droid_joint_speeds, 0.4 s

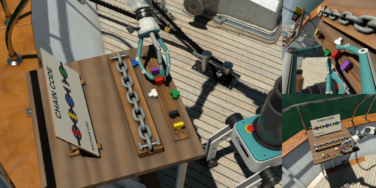R joints 96 69 -103 113 139 -45 109, 521 -127 882, 5 84 -54, -3 -54 -84, 45, tips 0 -29 200, 25 15 200, -25 14 200. Torso joints 286. Base. Camera 882 696 1928, -20 -58 -79, -94 35 -1

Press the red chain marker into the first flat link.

[-0.06, -0.01, -0.02, -0.01, -0.04, 0.06, -0.03, 0.74, 0.000, 0.000, 0.000, 0.000, 0.000, 0.000, 0.000, 0.000, 0.000, 0.000, 0.000, 0.000, 0.000]
